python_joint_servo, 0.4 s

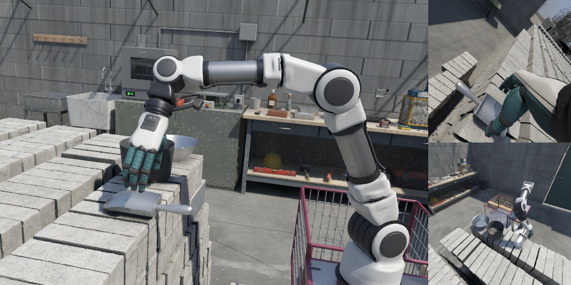R joints 67 22 -15 74 35 74 -90, 487 -671 1200, -13 -14 -98, 99 0 -13, 88, tips 15 -5 125, 21 98 126, 4 99 125, -12 99 122. Camera 1179 -399 1481, -95 -17 -26, -20 98 7
arm.servo_j([1.166, 0.381, -0.256, 1.300, 0.606, 1.297, -1.567])
arm.gripper.move(0.088)
arm.move_thumb(0.015, -0.005, 0.125)
arm.move_index(0.021, 0.098, 0.126)
arm.move_middle(0.004, 0.099, 0.125)
arm.move_ring(-0.012, 0.099, 0.122)

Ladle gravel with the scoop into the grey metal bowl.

arm.servo_j([1.165, 0.382, -0.255, 1.297, 0.606, 1.298, -1.564])
arm.move_index(0.021, 0.099, 0.125)
arm.move_middle(0.004, 0.098, 0.125)
